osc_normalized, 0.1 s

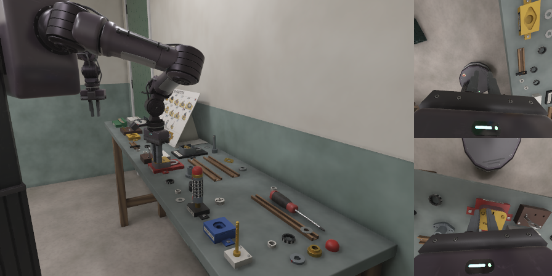R 381 -132 49, 0 0 -100, 7 100 0, 15. L 381 362 171, 0 0 -100, 77 -64 0, 18. Base. Camera -245 -999 411, 70 67 -26, 69 -72 -1

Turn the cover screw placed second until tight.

[0.000, 0.000, 0.000, 0.001, 0.001, 0.348, 0.73, 0.000, 0.000, 0.000, 0.000, 0.000, 0.000, 0.67, 0.000, 0.000, 0.000]
